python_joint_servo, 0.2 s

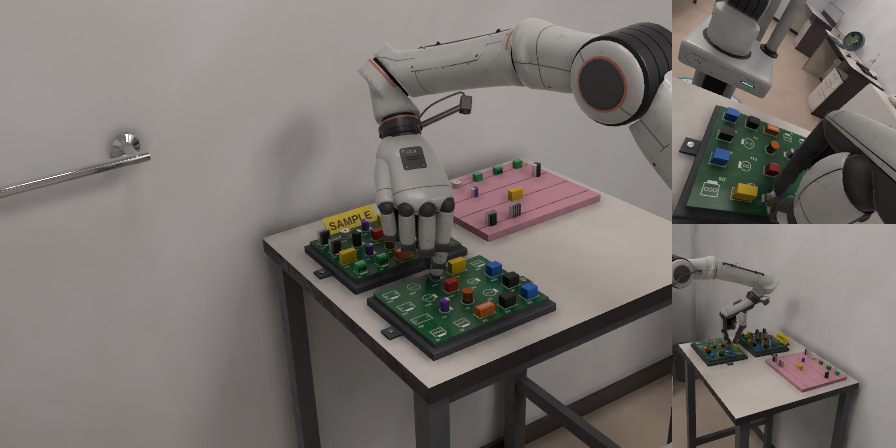R joints -11 41 65 -33 139 159, 573 151 51, -4 0 -100, -94 35 4, 0, tips 21 52 177, 23 80 178, 9 64 89, -15 61 79, -31 60 72. Torso joints 348. Base. Camera -331 739 654, 81 -39 -44, -47 -88 -8
arm.servo_j([-0.186, 0.707, 1.138, -0.585, 2.422, 2.767])
arm.gripper.move(0.000)
arm.move_thumb(0.021, 0.052, 0.177)
arm.move_index(0.023, 0.080, 0.178)
arm.move_middle(0.009, 0.064, 0.089)
arm.move_ring(-0.015, 0.061, 0.079)
arm.move_little(-0.031, 0.060, 0.072)
torso.move(0.348)
base.move(0.000, 0.000, 0.000)

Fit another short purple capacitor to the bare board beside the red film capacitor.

arm.servo_j([-0.187, 0.704, 1.136, -0.591, 2.432, 2.762])
arm.move_thumb(0.023, 0.064, 0.173)
arm.move_index(0.025, 0.068, 0.174)
arm.move_middle(0.009, 0.063, 0.089)
